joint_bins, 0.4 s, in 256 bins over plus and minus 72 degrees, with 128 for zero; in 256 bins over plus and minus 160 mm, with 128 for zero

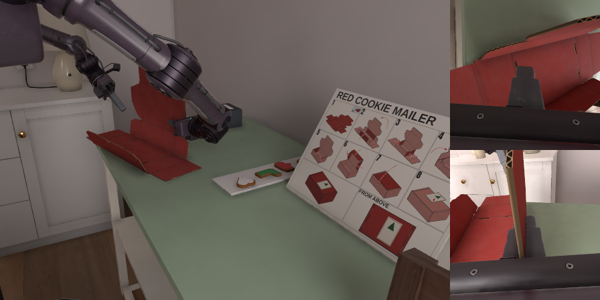R joints 43 30 -74 52 -24 55 30, 555 -40 108, 15 98 -12, 99 -15 -1, 2. L joints 67 55 -94 76 -38 28 93, 553 227 116, 17 -66 -73, -41 -73 55, 0. Torso joints 790. Base. Camera -273 -909 475, 73 57 -37, 62 -79 0

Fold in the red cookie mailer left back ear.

128 128 128 129 128 128 128 1 127 99 123 78 126 156 147 0 128 128 128 128
